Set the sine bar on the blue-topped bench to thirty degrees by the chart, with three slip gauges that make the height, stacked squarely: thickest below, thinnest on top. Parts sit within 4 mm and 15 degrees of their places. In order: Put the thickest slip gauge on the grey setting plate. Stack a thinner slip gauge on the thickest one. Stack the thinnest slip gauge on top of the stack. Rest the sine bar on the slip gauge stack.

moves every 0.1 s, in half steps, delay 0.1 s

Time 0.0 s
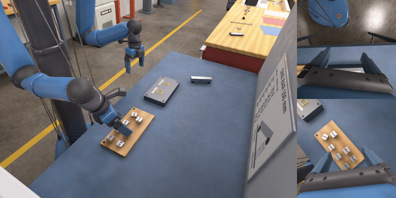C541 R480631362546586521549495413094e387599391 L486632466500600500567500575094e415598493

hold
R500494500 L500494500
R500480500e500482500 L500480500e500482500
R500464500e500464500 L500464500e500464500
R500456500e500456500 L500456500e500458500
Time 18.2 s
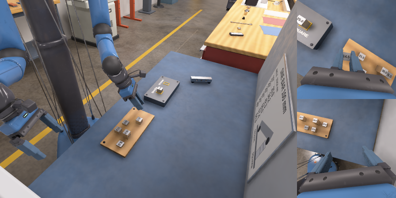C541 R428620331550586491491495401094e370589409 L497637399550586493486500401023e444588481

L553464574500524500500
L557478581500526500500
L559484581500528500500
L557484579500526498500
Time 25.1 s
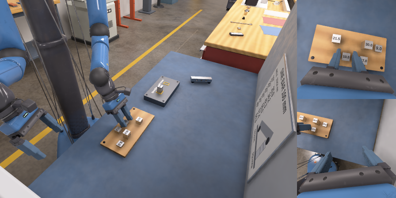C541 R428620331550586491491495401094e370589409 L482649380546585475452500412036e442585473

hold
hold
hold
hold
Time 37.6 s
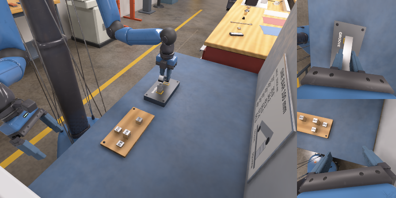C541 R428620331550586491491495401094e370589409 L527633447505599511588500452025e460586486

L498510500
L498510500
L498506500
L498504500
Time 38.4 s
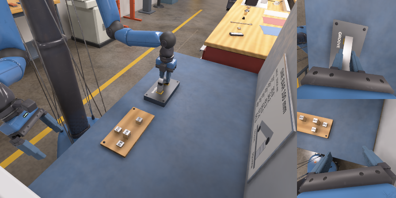C541 R428620331550586491491495401094e370589409 L527637447506599511588500452025e459586487

hold
L500496500
hold
hold
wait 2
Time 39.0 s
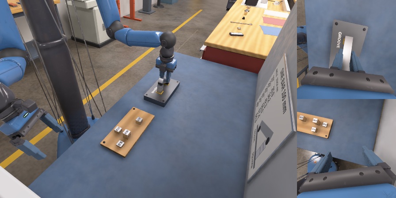C541 R428620331550586491491495401094e370589409 L527637447505599511588501452025e459586487

hold
hold
hold
L498498500500500500520
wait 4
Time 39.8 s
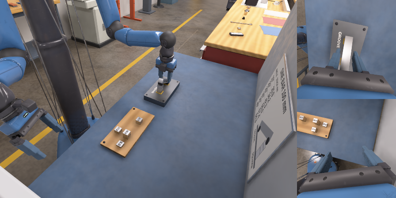C541 R428620331550586491491495401094e370589409 L527637447505599511588500452045e459586487

hold
L500498502
L502490504
L504474508500500498525
L506444514498500496500
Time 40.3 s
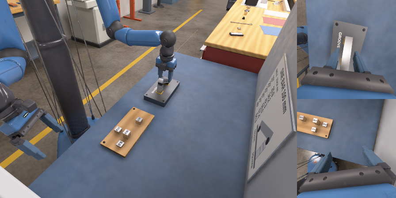C541 R428620331550586491491495401094e370589409 L528634448506599511588500452045e459586487

L504426522496502492500
L498440540490502482500
L493462556486502474500
L489478562484502470500
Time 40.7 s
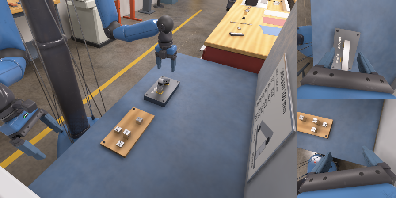C541 R428620331550586491491495401094e370589409 L528621456519598503586485451070e452589493

L487486560484502468500
L487490556484502468500
L489490556486502468500
L488490552488502472500
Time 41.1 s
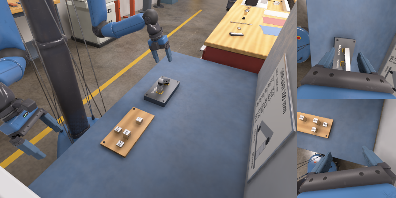C541 R428620332550586491491495401094e370589409 L525618469542590490578459453070e432590505

L488490548490500478500
L490494536492500486500
L492496524496500492500
L496498512
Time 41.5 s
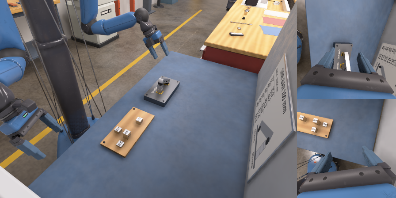C541 R428620331550586491491495401094e370589409 L523616477552584484573447456070e419589508

L500500504500500498500
hold
hold
hold
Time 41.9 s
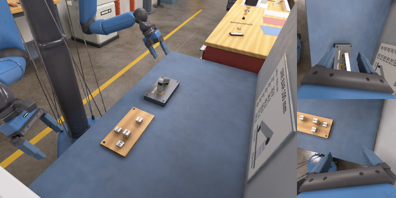C541 R428620331550586491491495401094e370589409 L523616478553584484572446456070e418588508

hold
hold
hold
hold
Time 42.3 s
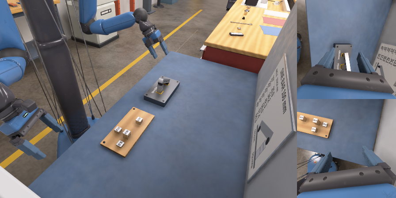C541 R428620331550586491491495401094e370589409 L523616478553584484572446456070e418588508

hold
hold
hold
hold
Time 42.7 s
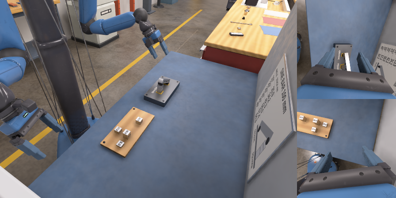C541 R428620331550586491491495401094e370589409 L523616478553584484572446456070e418588508

done
